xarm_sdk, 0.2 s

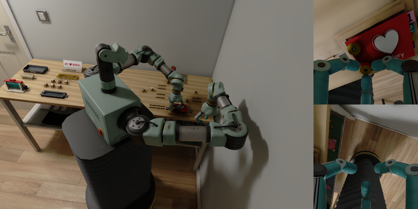R 470 -255 165, 0 0 -100, -84 -54 0, 36, tips 0 -26 133, 23 13 133, -22 13 133. L 492 25 37, 0 0 -100, 76 -65 0, 24, tips 0 20 133, 17 -10 133, -17 -10 132. Base. Camera -231 -637 990, 47 55 -69, 79 -61 5
right.set_servo_cartesian([470.0, -255.2, 165.5, 180.0, 0.2, -57.4])
right.set_gripper_position(216)
right.move_thumb(0.0, -26.3, 132.9)
right.move_index(22.6, 13.0, 133.1)
right.move_middle(-22.2, 13.2, 133.1)
left.set_servo_cartesian([491.6, 24.6, 36.7, -179.9, 0.0, 49.8])
left.set_gripper_position(144)
left.move_thumb(0.0, 20.1, 132.5)
left.move_index(17.1, -10.3, 132.7)
left.move_middle(-17.4, -9.9, 132.2)
base.move(0.0, 0.0, 0.0)

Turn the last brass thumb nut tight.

right.set_servo_cartesian([470.0, -255.3, 165.4, 179.9, 0.2, -57.4])
right.set_gripper_position(214)
right.move_thumb(0.0, -26.4, 133.0)
right.move_index(22.6, 13.0, 133.0)
right.move_middle(-21.5, 12.8, 133.0)
left.set_servo_cartesian([491.6, 24.4, 36.1, -179.8, 0.0, 87.8])
left.set_gripper_position(141)
left.move_index(17.0, -10.3, 132.8)
left.move_middle(-17.5, -9.2, 132.1)
